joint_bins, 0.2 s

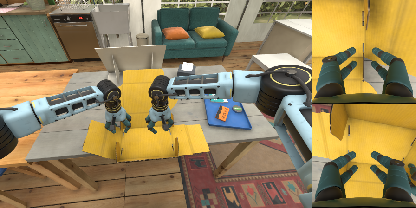R joints 95 22 -109 90 -86 73 149, 481 -58 882, 1 0 -100, -14 99 0, 33, tips 19 -25 131, 19 23 131, -19 24 130, -19 -24 130. L joints 80 30 -94 83 -98 80 143, 515 122 852, -1 0 -100, 2 100 0, 36, tips 19 26 131, 19 -26 131, -19 -25 131, -19 26 131. Torso joints 689. Base. Head -6 46. Camera 134 -7 1390, 69 -7 -72, -10 -99 0

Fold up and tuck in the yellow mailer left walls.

128 128 128 128 128 128 129 85 128 128 128 128 128 128 128 128 128 128 128 128 128 128 128 128 128 128 128 81 128 128 128 128 128 128 128 128 128 128 128 128 128 128 128 128 128 128
